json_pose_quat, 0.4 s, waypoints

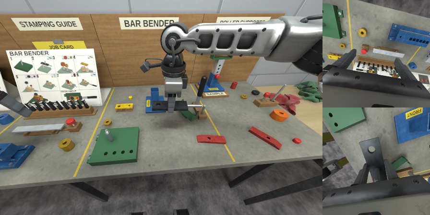R 425 -55 153, 0 0 -100, 100 -7 0, 44. L 363 432 195, 18 0 -98, 0 100 0, 110. Base. Head -3 42. Camera 124 -5 411, 74 -4 -67, -5 -100 0
{"right": {"position": [0.425, -0.055, 0.153], "rotation": [0.001, 0.732, 0.681, 0.000], "gripper": 0.044}, "left": {"position": [0.363, 0.432, 0.195], "rotation": [0.090, 0.001, 0.996, 0.000], "gripper": 0.110}, "base": [0.000, 0.000, 0.000], "head": [-0.053, 0.733]}

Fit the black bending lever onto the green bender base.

{"right": {"position": [0.374, 0.100, 0.144], "rotation": [0.003, 0.694, 0.720, 0.003], "gripper": 0.034}}
